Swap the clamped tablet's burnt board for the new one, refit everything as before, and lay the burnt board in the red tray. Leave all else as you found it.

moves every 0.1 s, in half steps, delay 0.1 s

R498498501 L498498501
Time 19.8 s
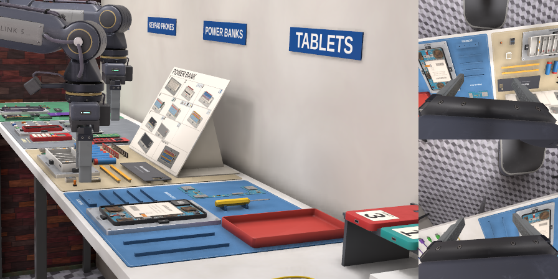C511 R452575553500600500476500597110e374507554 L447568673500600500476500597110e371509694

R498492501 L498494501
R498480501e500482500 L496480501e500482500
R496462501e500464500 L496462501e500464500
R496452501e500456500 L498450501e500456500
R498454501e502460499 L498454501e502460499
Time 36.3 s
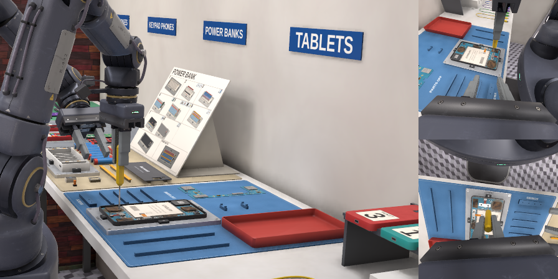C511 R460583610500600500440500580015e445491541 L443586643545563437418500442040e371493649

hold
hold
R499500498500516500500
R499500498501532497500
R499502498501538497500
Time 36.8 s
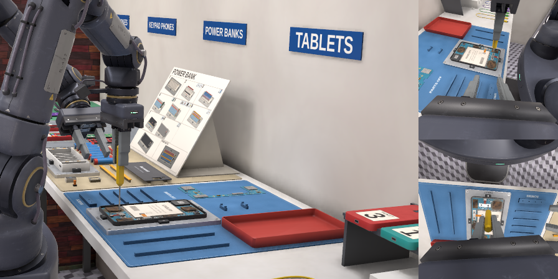C511 R460583610500600500450500586015e445491541 L443586642545563437418500442040e371493649

R497504497500534500500
R499508496500520500500
R499510498500504500500
R499508498500488500500
R499506498500472500500
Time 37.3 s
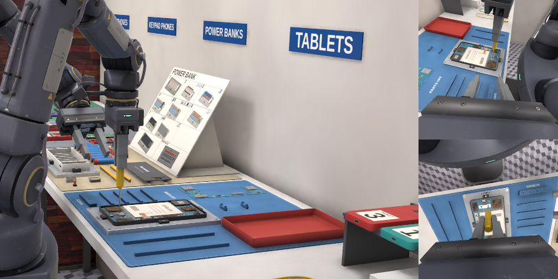C511 R460585610500600500461500592015e444491542 L443586642545563437418500442040e371492649

R499506498500448500500
R499506498500428500500
R499506498500406500500
R499506498500392500500
R499506498500388500500
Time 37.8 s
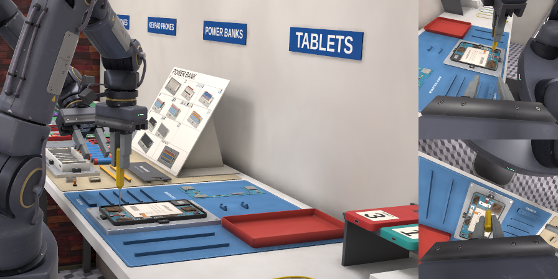C511 R460585610500600500410500544015e448492541 L443586642545563437418500442040e371493649

R499504498500384500500
R499504498500386500500
R499504498500384500500
R499504496500384500500
R499502496500386500500
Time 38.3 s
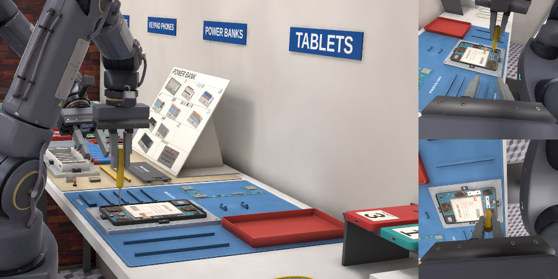C511 R460585610500600500419500442015e455494539 L443586642545563437418500442040e371493649

R499502498500386500500
R499502498500384500500
R499502498500384500500
R499502498500386500500
R499502498500384500500
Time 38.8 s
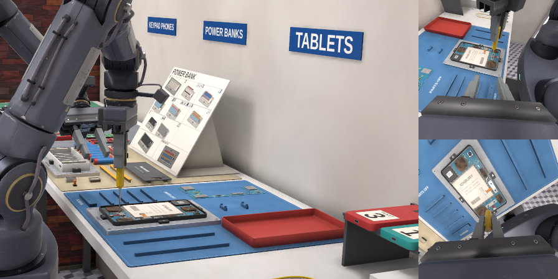C511 R460585610500600499513499401015e462497538 L443586642545563437418500442040e371493649

R499502498501386502500
R499502498501386502500
R499502498502386499500
R499502498502386499500
R499500498500398500500
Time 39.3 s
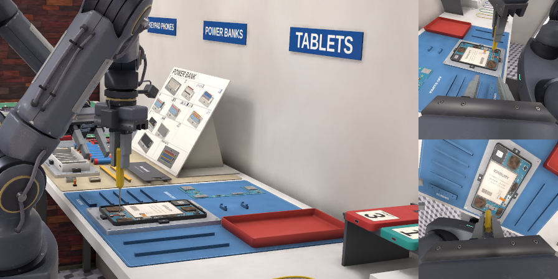C511 R460585610500600499593499462015e469502537 L443586642545563437418500442040e371493649

R499494498500474500500
R499488498502556499500
R497490499502598499500
R497496499500612500500
R499498498500618500500
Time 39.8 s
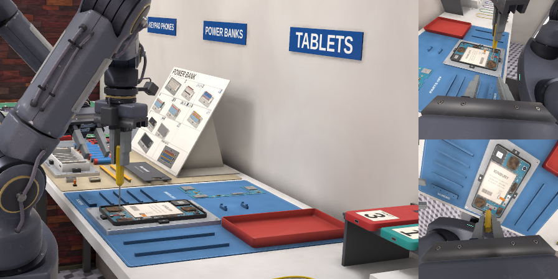C511 R460583610500600500568500427015e466499536 L443586642545563437418500442040e371493649

R499498498500618500500
R499498498500618500500
R499498498500616500500
R499498498500616500500
R499500498500618500500
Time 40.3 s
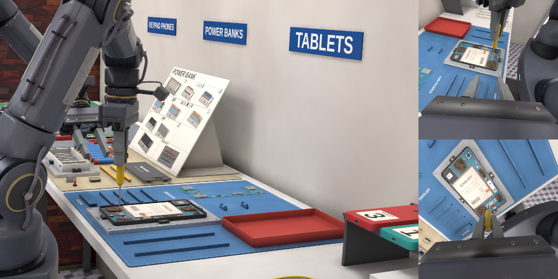C511 R460583610500600500465500406015e459496537 L443586642545563437418500442040e371493649

R499500498499618498500
R499498498499618498500
R499498498502620499500
R499498498502620499500
R499498496500618500500
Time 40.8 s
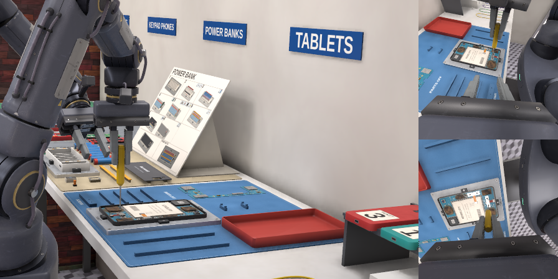C511 R461583610500600500400500491015e452493539 L443586642545563437418500442040e371493649

R497498497500618500500
R497500499500616500500
R499500498500618500500
R499498498502618499500
R499498496502610499500
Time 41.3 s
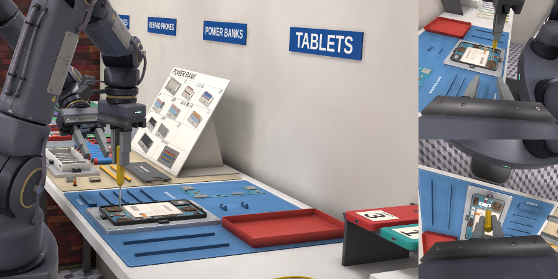C511 R460583610501600500447500585015e446491541 L443586642545563437418500442040e371493649

R499498496500570500500
R499498498500524500500
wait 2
R499500496500500500500
hold
R499500496500516500500
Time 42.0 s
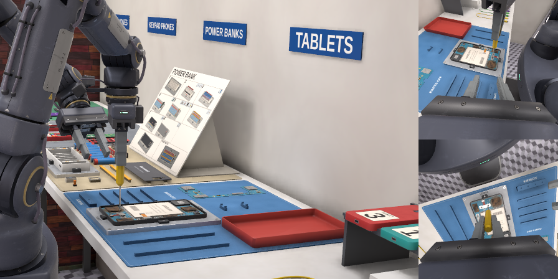C511 R460583610500600500476500597015e444491541 L443586642545563437418500442040e371493649

R499500496500544500500e485496506
R497502499500562500500
R497502499500566500500
R499504498502554499500
R499506498502524499500
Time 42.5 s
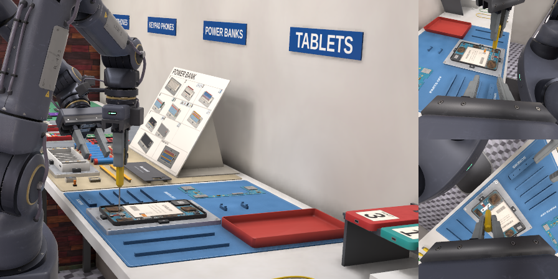C511 R460584610500600500526500597015e441490543 L443586642545563437418500442040e371492649

R499506496500478500500
R499504496500426500500
R499504498500392500500
R499504498498382501500
R499504498498378501500
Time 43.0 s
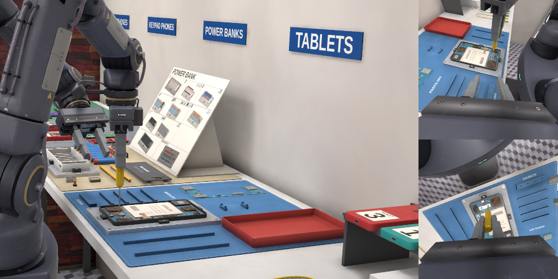C511 R460584610500600500462500592015e445491542 L443586642545563437418500442040e371492649

R499504496500376500500
R499504496500378500500
R499504496500382500500
R499504498500378500500
R499504498500378500500
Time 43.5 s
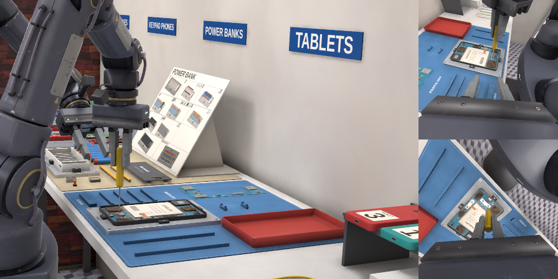C511 R460584610500600500400500505015e451493540 L443586642545563437418500442040e371492649

R499504498500378500500
R499504498500378500500
R499504498500378500500
R499504498502380499500
R499504498502378499500
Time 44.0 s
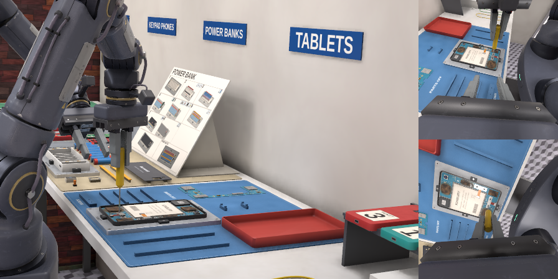C511 R460584610500600500452500412015e458495538 L443586642545563437418500442040e371492649

R499504498500378500500
R499504498500382500500
R499502496500382500500
R499502496500380500500
R499502496500380500500
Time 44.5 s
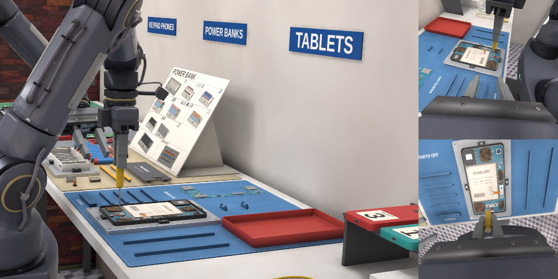C511 R460585610500600500558499419015e466499537 L443586642545563437418500442040e371492649

R499502496500380500500
R499502498500382500500
R499498498500428500500
R499492498501516502500
R499488498500582500500
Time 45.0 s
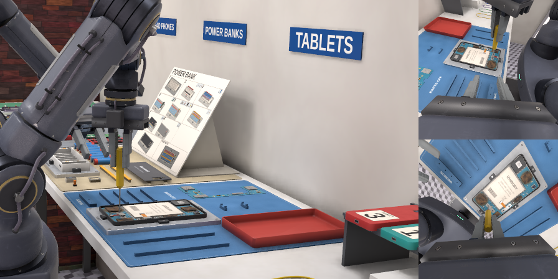C511 R460584610500600500595500470015e471502536 L443586642545563437418500442040e371492649

R497490499500608500500
R497496499502616499500
R499498498500618500500
R499500498500618500500
R500498500500618500500
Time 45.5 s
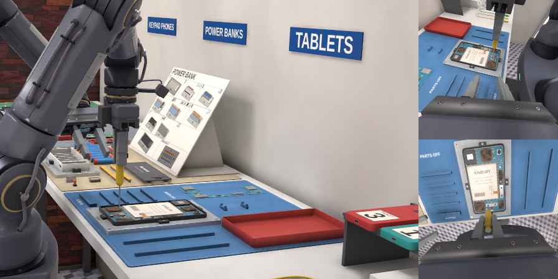C511 R460583610500600500520500402015e463497537 L443586642545563437418500442040e371492649

R499498498500618500500
R499498498499618498500
R499500498499618498500
R499498498500618500500
R499498498500618500500
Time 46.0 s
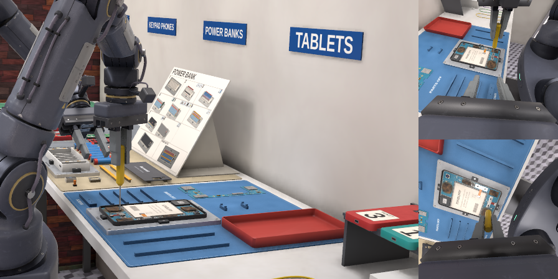C511 R460583610500600500421500439015e456494538 L443586642545563437418500442040e371492649

R499498498500618500500
R497500499502618499500
R499500496502618499500
R499498496500618500500
R499498498500620500500
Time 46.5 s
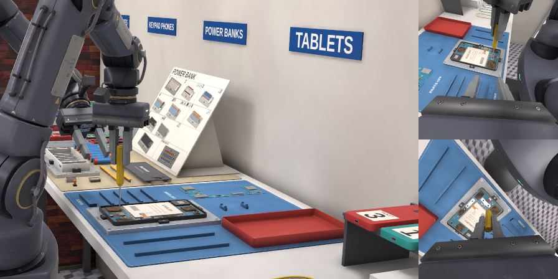C511 R460583610500600500411500545015e449492540 L443586642545563437418500442040e371492649

R497498499500616500500
R499498496500618500500
R499498496500592500500
R499498498502546499500
R499500498
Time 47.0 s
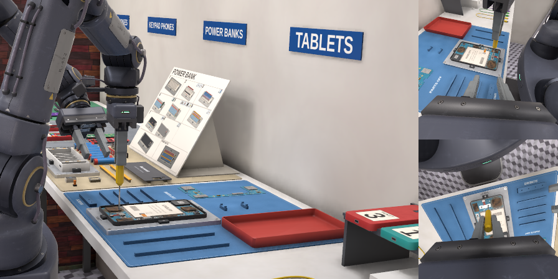C511 R460583610500600500476500597015e445491541 L443586642545563437418500442040e371492649

R499500496500500500500
hold
R499498498500516500500
R497500499500546500500
R497502499500564500500
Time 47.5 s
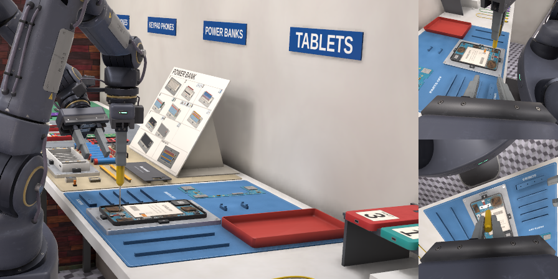C511 R460583610500600500492500600015e444491541 L443586642545563437418500442040e371492649

R499502496500572500500
R499504496500556500500
R499506498500526500500
R499506498500478500500
R499504498500426500500
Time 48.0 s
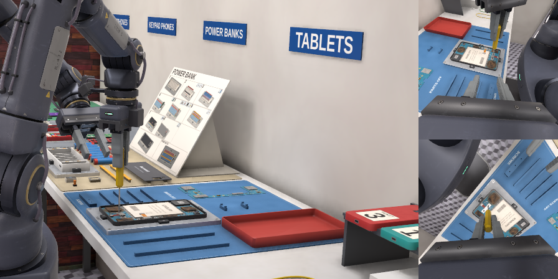C511 R460584610500600499523501597015e442490543 L443586642545563437418500442040e371492649

R499504498500392500500e516504496
R499504498500380500500
R499504498502378499500
R499504498501378502500
R499504498501382502500
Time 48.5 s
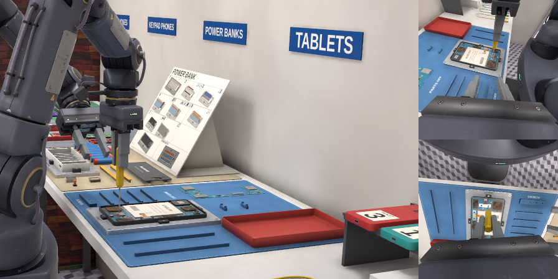C511 R460584610500600499426501567015e448492541 L443586642545563437418500442040e371492649

R497504499500382500500
R497504499500380500500
R499504498501380502500
R499504498501378502500
R497504499501378502500
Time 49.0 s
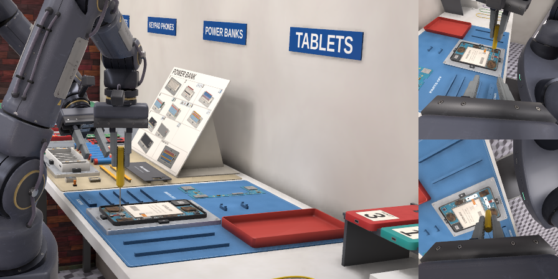C511 R460584610500600500407500463015e454494539 L443586642545563437418500442040e371492649

R497504497500380500500
R497504497500378500500
R497504497501380502500
R497504497499380503500
R497504497498378501500
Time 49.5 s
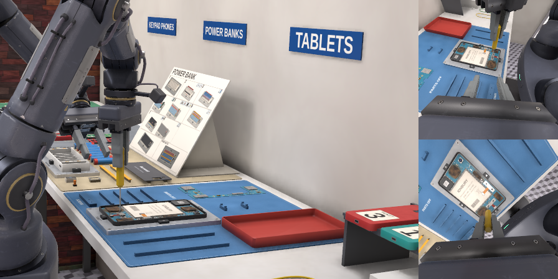C511 R460584610501600500491500400015e461497537 L443586642545563437418500442040e371492649

R497504497498376501500
R499504496499378503500
R499504496499382503500
R498504494501382502500
R499504496500380500500
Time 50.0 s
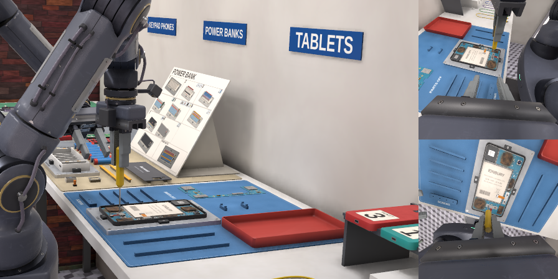C511 R460584610501600500586499449015e469501536 L443586642545563437418500442040e371492649

R499500496498426501500
R499494496498516501500
R499490496500582500500
R497492499502608499500
R500496500502614499500
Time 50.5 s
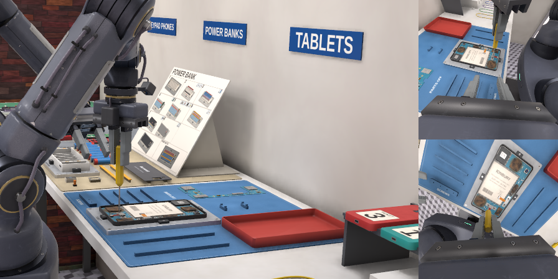C511 R460583610500600500566500425015e467500536 L443586642545563437418500442040e371492649

R500498500500618500500
R499498498500618500500
R497498499501620497500
R499500498499620498500
R499500498500616500500
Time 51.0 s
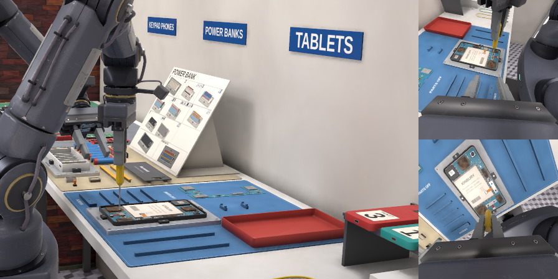C511 R460583610501600499472499404015e460496537 L443586642545563437418500442040e371492649

R499498498502616499500
R499498498502618499500
R499498498500618500500
R499498498500618500500
R499500498500616500500
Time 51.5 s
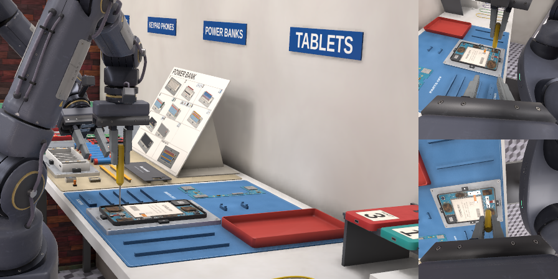C511 R460583610500600500402500482015e453493539 L443586642545563437418500442040e371492649

R499500496500618500500
R499498496500616500500
R499498498502620499500
R497498499502618499500
R497498497500618500500
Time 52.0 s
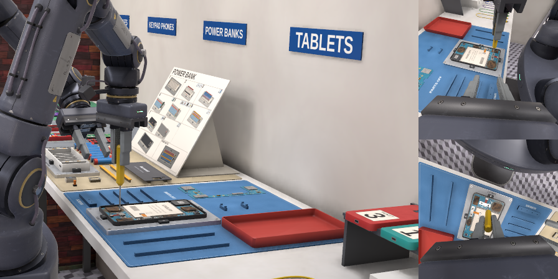C511 R460583610500600500441500581015e447491540 L443586642545563437418500442040e371492649

R499498496500592500500
R499500498500544500500
hold
R499498498500500500500
hold
R499498498500516500500
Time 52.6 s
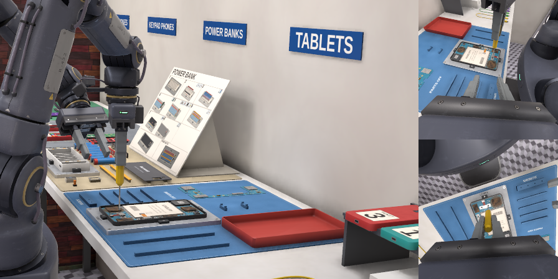C511 R460583610500600500478500598015e445491541 L443586642545563437418500442040e371492649

R499500498499540498500
R497502497501558497500
R499502496502564499500
R499502498500548500500
R499506498500522500500
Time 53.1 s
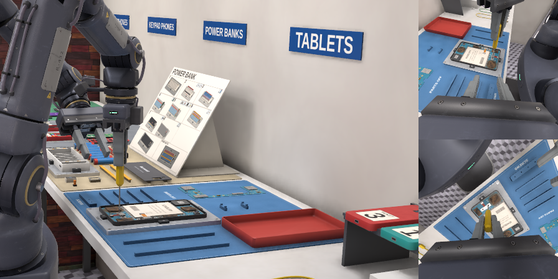C511 R460583610500600500522500598015e442490542 L443586642545563437418500442040e371492649

R497506499500478500500
R499504498500426500500
R499504498500392500500
R499504498501380502500
R497504499501380502500
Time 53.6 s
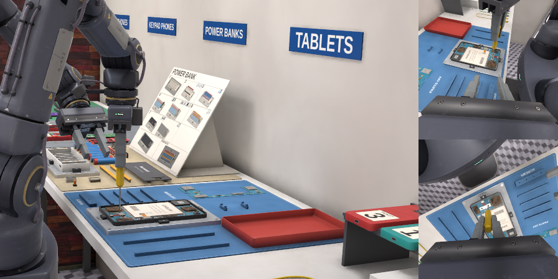C511 R460584610501600500469501595015e446491541 L443586642545563437418500442040e371492649

R497504499500380500500
R497504497500380500500
R499504496500378500500
R499504496498380501500
R499504498498380501500
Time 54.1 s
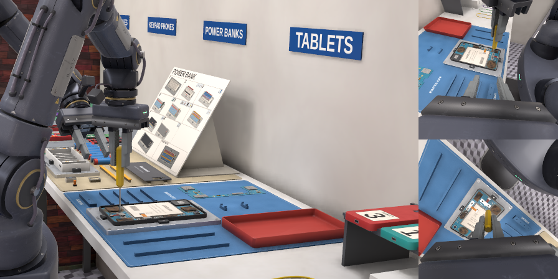C511 R460584610501600500401501514015e453493539 L443586642545563437418500442040e371492649

R499504498498380501500
R499504496500378500500
R499504496500378500500
R499504496500382500500
R499504496500380500500e520510497
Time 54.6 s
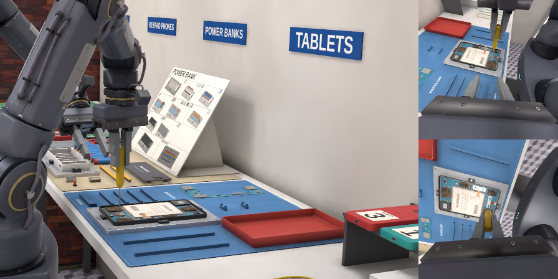C511 R460584610501600500444500417015e459496538 L443586642545563437418500442040e371492649

R499504496500378500500
R499504498500378500500
R499504498500380500500
R499504498500378500500
R499502496500380500500
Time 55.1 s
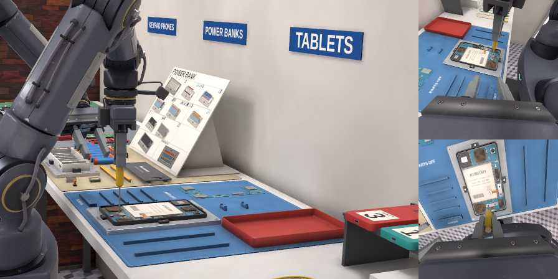C511 R460584610500600500550499413015e466499537 L443586642545563437418500442040e371493649

R499500496500380500500
R499500498500382500500
R499496498500432500500
R499490498500520500500
R499488498500584500500
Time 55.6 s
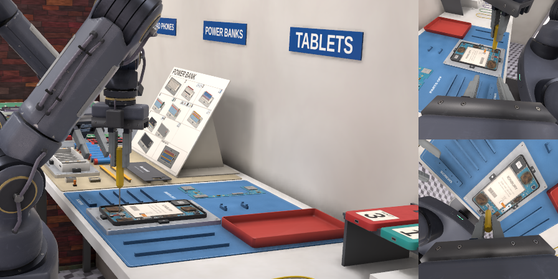C511 R460584610501600500598499479015e471502536 L443586642545563437418500442040e371493649

R497492499502610499500
R497496499502616499500
R499498498500616500500
R499498498500618500500
R500498500502618499500
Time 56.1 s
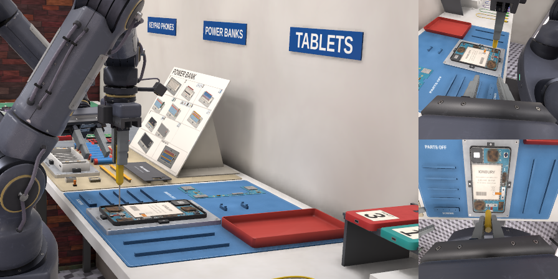C511 R460583610500600499532499405015e463498537 L443586642545563437418500442040e371493649

R497498499502620499500
R497500499500618500500
R499500498500616500500
R501498497500618500500
R499498498500616500500
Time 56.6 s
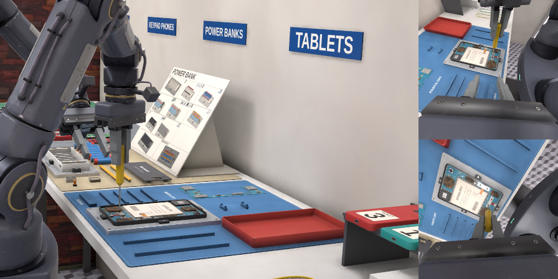C511 R460583610500600500429500430015e456494538 L443586642545563437418500442040e371493649

R499498498500618500500
R499498498502618499500
R499498498502616499500
R499500496500620500500
R499500496500620500500
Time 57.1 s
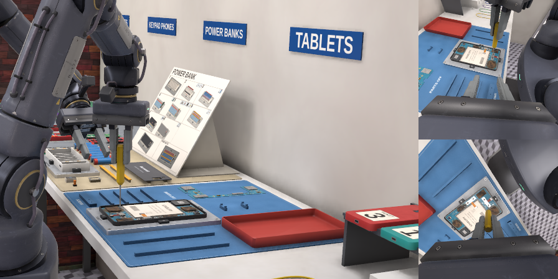C511 R460583610500600500405500533015e450492539 L443586642545563437418500442040e371493649

R497498499500618500500
R499498498500616500500
R499498498502592499500
R499498496502546499500
hold
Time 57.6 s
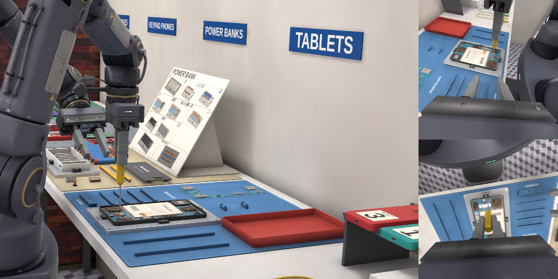C511 R460583610500600500473500596015e445491541 L443586642545563437418500442040e371493649

R499500498
hold
R499500498500516500500
R499502496500546500500
R497504497500566500500
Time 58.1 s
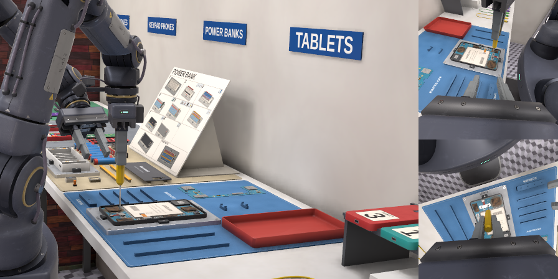C511 R461583610500600500491500600015e444491541 L443586642545563437418500442040e371493649

R497502499500572500500
R499502498500554500500
R499506498500526500500
R499506498500480500500
R499502498500426500500
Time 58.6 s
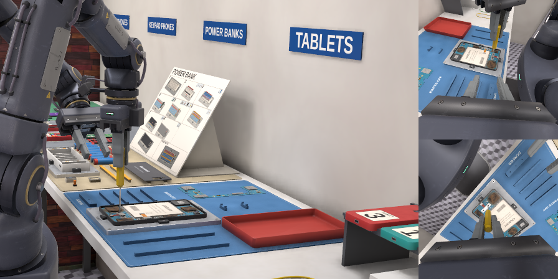C511 R460584610500600500526500596015e443491543 L443586642545563437418500442040e371493649

R499502498500394500500
R497502499500382500500
R497502499500380500500
R497502499500378500500
R499502496500378500500
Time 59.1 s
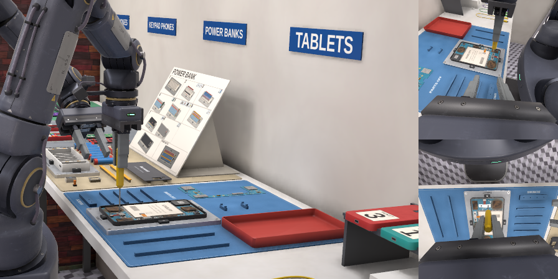C511 R460584610501600499434501575015e449492541 L443586642545563437418500442040e371493649

R499502496501378502500
R501502497500382500500
R499502498498378501500
R499502498500380500500
R499502498500382500500
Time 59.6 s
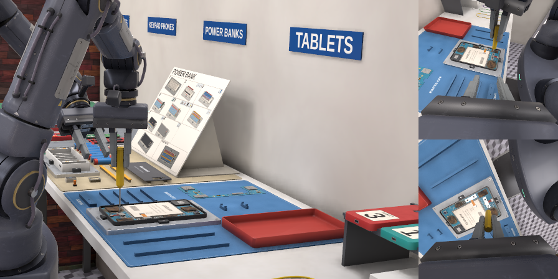C511 R460584610500600499404500473015e455494539 L443586642545563437418500442040e371493649

R499502496500378500500
R499502496500380500500
R499502496500378500500
R499502498500380500500
R499502498500382500500
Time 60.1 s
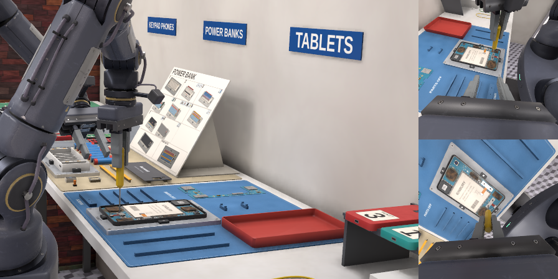C511 R460584610500600500483500401015e463497537 L443586642545563437418500442040e371493649

R499502496500380500500
R499502496500380500500
R499502498500378500500
R499502498500380500500
R499502498500378500500
